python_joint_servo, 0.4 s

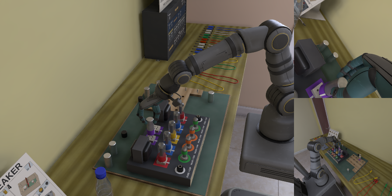R joints -28 14 2 98 -16 33 25, 499 241 143, -1 -1 -100, 96 28 -1, 19, tips 13 22 104, 18 53 105, 3 56 105. Torso joints 460. Base. Camera 194 988 781, 32 -77 -55, -94 -35 -5
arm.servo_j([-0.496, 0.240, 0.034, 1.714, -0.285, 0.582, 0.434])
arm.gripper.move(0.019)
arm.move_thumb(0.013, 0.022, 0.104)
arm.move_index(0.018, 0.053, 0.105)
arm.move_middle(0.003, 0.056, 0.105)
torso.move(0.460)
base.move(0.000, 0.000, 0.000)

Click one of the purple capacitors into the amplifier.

arm.servo_j([-0.557, 0.260, -0.004, 1.729, -0.390, 0.560, 0.574])
arm.gripper.move(0.005)
arm.move_thumb(0.013, 0.031, 0.102)
arm.move_index(0.017, 0.049, 0.104)
arm.move_middle(0.003, 0.051, 0.103)
